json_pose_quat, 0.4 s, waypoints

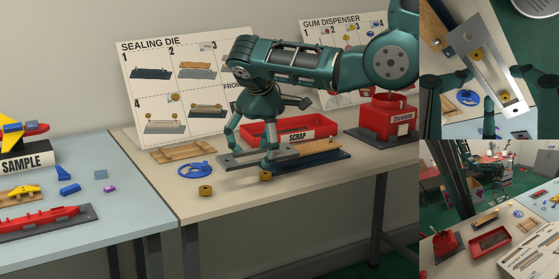R 453 -31 88, 15 -4 -99, -8 100 -5, 59, tips 0 -35 151, 38 22 153, -30 17 150. Base. Camera -125 799 517, 60 -71 -37, -77 -64 -4
{"arm": {"position": [0.453, -0.031, 0.088], "rotation": [0.072, -0.041, 0.996, -0.023], "gripper": 0.059, "thumb": [0.000, -0.035, 0.151], "index": [0.038, 0.022, 0.153], "middle": [-0.030, 0.017, 0.150]}, "base": [0.000, 0.000, 0.000]}

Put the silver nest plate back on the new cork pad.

{"arm": {"position": [0.365, -0.074, 0.088], "rotation": [0.200, -0.036, 0.977, -0.068], "gripper": 0.044, "thumb": [0.000, -0.027, 0.148], "index": [0.017, 0.010, 0.146], "middle": [-0.018, 0.010, 0.146]}}
